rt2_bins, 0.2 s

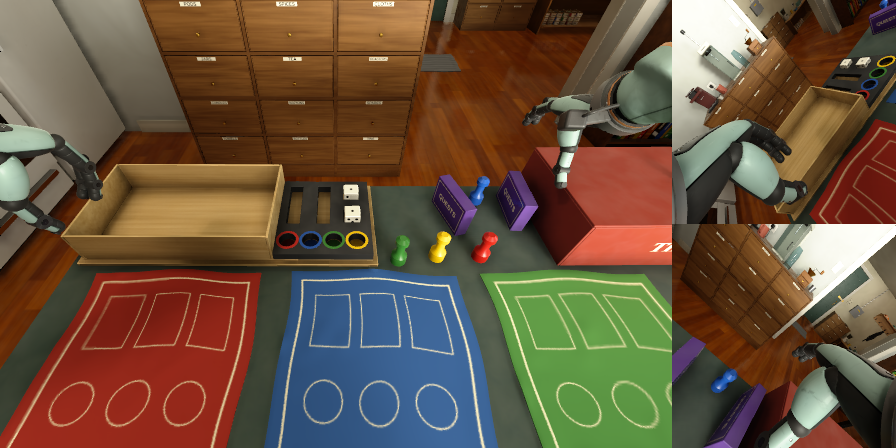R 650 -304 127, 11 0 -99, 99 -7 11, 81, tips 12 -30 91, 18 106 93, 3 109 93. L 494 278 171, 0 0 -100, -98 17 0, 35, tips 12 -15 104, 18 -63 106, 3 -63 105. Base. Head 0 28. Camera 267 0 399, 66 0 -75, 0 -100 0

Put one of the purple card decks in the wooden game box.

0 128 128 124 128 126 128 0 128 133 131 128 127 129 128 125 130 128 128 128 128 128 128 144 128 128 128 128 128 128 128 128 128 128 128 128 128 128
